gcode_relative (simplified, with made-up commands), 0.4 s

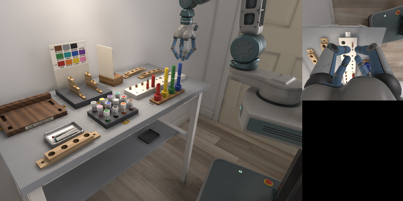R 515 -114 127, 0 1 -100, -52 85 0, 24, tips 0 -21 158, 22 0 158, 0 22 158, -22 0 157. Base. Camera 173 850 408, 41 -77 -48, -87 -49 4

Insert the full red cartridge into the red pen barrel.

G91 G1 X0.3 Y-0.7 Z-5.5 A0.0 B0.0 C0.0 S24.3
